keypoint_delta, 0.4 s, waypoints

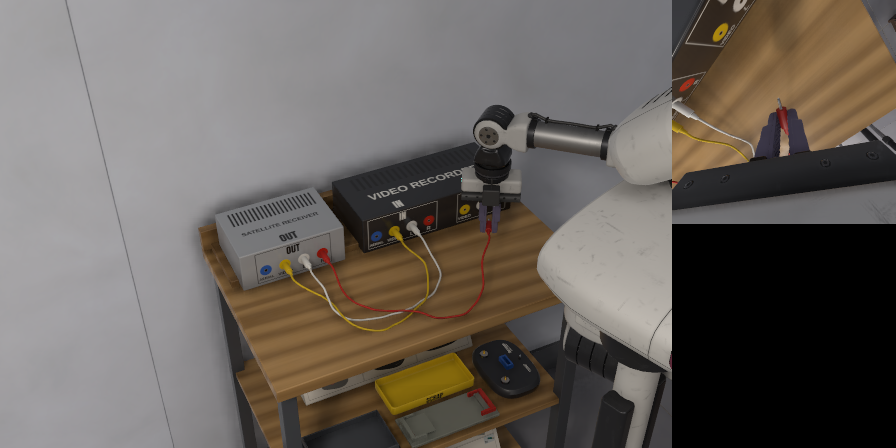R 247 1065 1420, 0 100 0, 99 0 -15, 11. Base. Camera 1143, -3 59 80, 100 5 0

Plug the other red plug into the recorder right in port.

R423511530511500491487500513 B500500500
